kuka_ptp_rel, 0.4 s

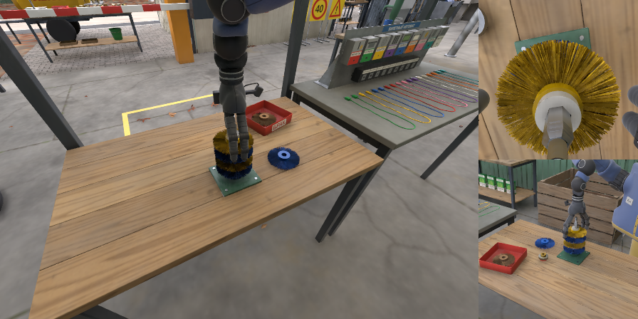R joints 131 21 -115 117 -65 30 -6, 629 -5 174, 0 0 -100, -98 -18 0, 143, tips 0 -84 176, 15 82 178, -15 82 178. Torso joints 463. Camera 139 -6 535, 73 -3 -68, -4 -100 0

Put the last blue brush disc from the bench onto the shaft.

PTP_REL {A1 2.59, A2 1.56, A3 -0.51, A4 -1.15, A5 -1.30, A6 2.92, A7 -3.05}
GRIP(139.8)
SET_thumb({thumb_x 0.0, thumb_y 1.9, thumb_z -0.1})
SET_index({index_x 0.0, index_y -1.0, index_z -0.1})
SET_middle({middle_x 0.0, middle_y -1.0, middle_z -0.1})
SET_torso({t1 1.2})
